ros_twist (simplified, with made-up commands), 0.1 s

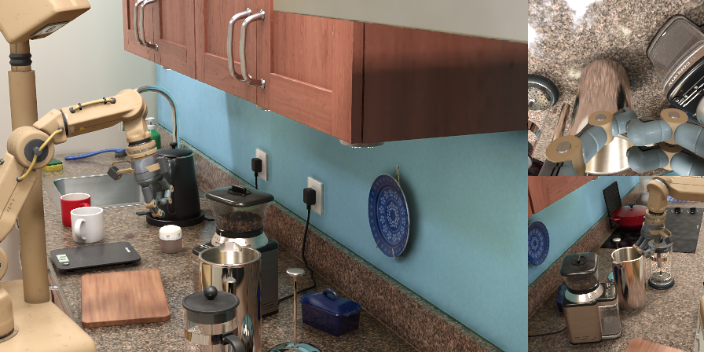R 101 356 276, 16 17 -97, -64 77 3, 0, tips 0 7 117, 10 13 93, -10 13 93. Camera 1667 -397 772, -82 53 -23, 54 84 -1

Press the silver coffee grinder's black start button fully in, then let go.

twist: {linear: {x: -0.013, y: 0.092, z: -0.047}, angular: {x: 0.10, y: -0.24, z: 0.69}}
gripper: {position: 0.000}
thumb: {thumb_x: 0.000, thumb_y: -0.023, thumb_z: 0.018}
index: {index_x: 0.000, index_y: -0.009, index_z: -0.014}
middle: {middle_x: 0.000, middle_y: -0.009, middle_z: -0.013}
